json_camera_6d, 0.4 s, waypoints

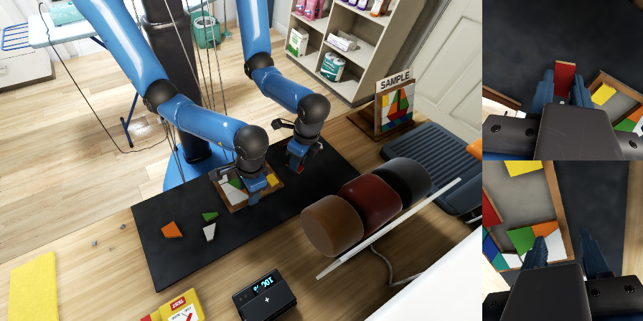R 23 94 682, 0 60 80, 45 72 -53, 46. L 176 10 745, 0 60 80, -66 60 -45, 25. Base. Camera 1449, 0 -60 -80
{"right": {"position": [0.023, 0.094, 0.682], "rotation": [0.893, -0.362, 0.267, 0.450, 0.716, -0.534], "gripper": 0.046}, "left": {"position": [0.176, 0.010, 0.745], "rotation": [0.753, 0.525, -0.397, -0.658, 0.603, -0.450], "gripper": 0.025}, "base": [0.000, 0.000, 0.000]}

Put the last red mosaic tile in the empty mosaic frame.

{"right": {"position": [-0.041, 0.143, 0.650], "rotation": [0.907, -0.337, 0.254, 0.422, 0.726, -0.543], "gripper": 0.046}, "left": {"position": [0.060, 0.019, 0.742], "rotation": [1.000, -0.003, 0.003, 0.004, 0.799, -0.601], "gripper": 0.019}, "base": [0.000, 0.000, 0.000]}
